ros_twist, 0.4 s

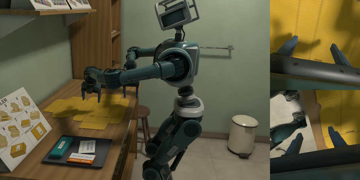R 305 -56 87, -1 -1 -100, 100 1 -1, 70. L 549 32 80, 11 -26 -96, -99 0 -11, 90. Base. Camera 111 1383 649, 11 -94 -34, -99 -12 2

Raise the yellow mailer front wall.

right_twist: {linear: {x: 0.000, y: 0.000, z: -0.023}, angular: {x: 0.01, y: 0.00, z: 0.00}}
right_gripper: {position: 0.020}
left_twist: {linear: {x: -0.005, y: -0.001, z: -0.027}, angular: {x: 0.01, y: 0.21, z: 0.00}}
left_gripper: {position: 0.090}
cmd_vel: {linear: {x: 0.000, y: 0.000}, angular: {z: 0.000}}
